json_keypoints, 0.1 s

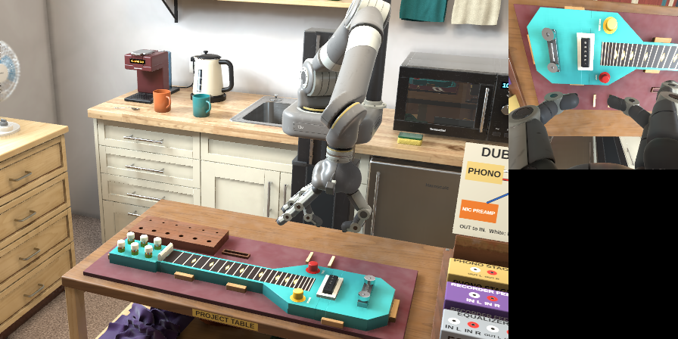R 659 190 170, 0 -3 -100, 0 -100 3, 46, tips 0 -35 158, 30 118 163, 0 33 160, -30 124 157. Base. Camera 1970 448 809, -88 -31 -35, -34 94 2
{"arm": {"points": [659.3, 193.8, 290.1, 659.3, 223.1, 169.2, 659.2, 157.5, 171.1], "thumb": [0.0, -35.5, 157.5], "index": [30.3, 118.0, 162.9], "middle": [0.0, 33.5, 160.1], "ring": [-30.3, 124.3, 157.1]}, "base": [0.0, 0.0, 0.000]}

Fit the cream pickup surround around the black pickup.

{"arm": {"points": [658.2, 194.3, 290.1, 657.6, 223.5, 169.1, 657.5, 157.5, 171.2], "thumb": [0.0, -35.8, 157.6], "index": [30.3, 125.1, 156.7], "middle": [0.0, 33.6, 160.0], "ring": [-30.3, 124.0, 157.1]}, "base": [0.1, 0.0, 0.000]}
